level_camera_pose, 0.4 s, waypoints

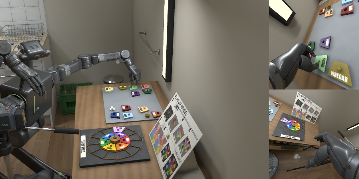R -482 603 1272, -1 100 1, 96 1 -28, 96, tips 15 -12 123, 21 106 124, 4 106 125, -13 107 122, -28 104 102. L -15 938 2091, -1 100 0, -75 0 67, 13, tips 15 -27 124, 15 -68 125, 6 -43 73, -10 -40 66, -21 -39 60. Base. Camera 997, -1 43 90, 100 1 0
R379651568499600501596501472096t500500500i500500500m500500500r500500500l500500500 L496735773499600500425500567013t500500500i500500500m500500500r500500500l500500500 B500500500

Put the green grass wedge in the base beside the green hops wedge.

L496740773499600500425500567004t500493500i500506500m500500501r500501500l501500500
